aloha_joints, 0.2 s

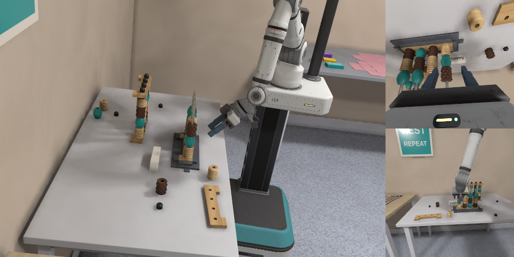R joints 21 43 121 85 -38 -25, 482 -305 168, 4 -67 -74, 100 6 0, 57. Torso joints 602. Base. Camera 1951 -324 916, -89 -3 -46, -10 99 12
[0.360, 0.753, 2.103, 1.486, -0.665, -0.436, 0.52, 0.602, 0.000, 0.000, 0.000]

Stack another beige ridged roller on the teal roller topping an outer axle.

[0.293, 0.845, 1.987, 1.593, -0.686, -0.475, 0.52, 0.602, 0.000, 0.000, 0.000]
